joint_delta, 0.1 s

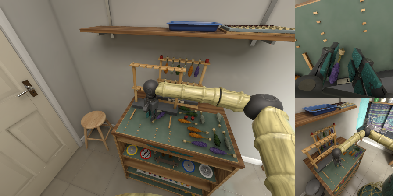R joints 91 19 88 103 88 89 -63, 671 110 89, 4 -2 -100, 55 83 1, 33. Torso joints 644. Camera 135 18 647, 78 17 -60, 21 -98 0

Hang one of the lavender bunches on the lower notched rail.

R492502505496517496503500
